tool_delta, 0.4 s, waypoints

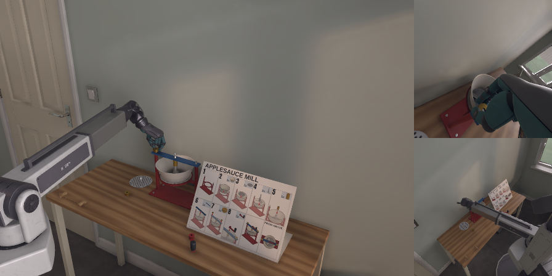R -242 753 1545, 1 100 0, 99 -1 -14, 12, tips 22 33 120, 23 58 122, 7 64 124, -8 29 65, -17 31 57. Base. Camera 995, 0 41 91, 100 -1 0

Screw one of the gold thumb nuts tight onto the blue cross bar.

R495497501501499497499t499500500i500500500m500499500l500500500 B500500500
